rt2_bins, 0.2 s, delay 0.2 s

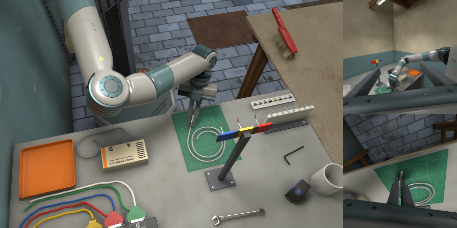R 561 -252 16, 16 -37 -91, 92 39 0, 7. L 432 143 494, 9 -99 -7, -99 -10 13, 128. Camera 763 -704 873, -28 44 -85, 82 58 2

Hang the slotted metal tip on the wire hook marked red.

0 130 128 133 133 126 120 255 128 128 128 128 128 128 0
